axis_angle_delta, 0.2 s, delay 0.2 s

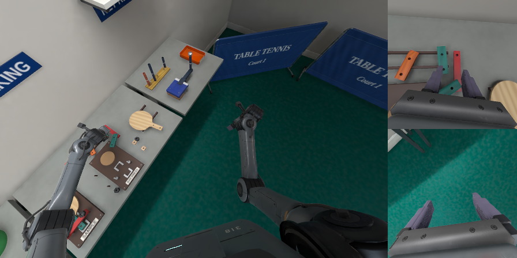R 472 -355 95, 17 9 -98, 37 -93 -2, 94. L 625 478 90, 50 32 -80, 55 -83 2, 46. Base. Camera 214 -14 864, 35 -9 -93, -24 -97 0

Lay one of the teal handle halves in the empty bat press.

right position: 0.0 0.0 0.0
left position: 1.9 4.8 -1.5; rotation: 0.13 -0.06 0.99 15.1
base: 0.0 0.0 0.0
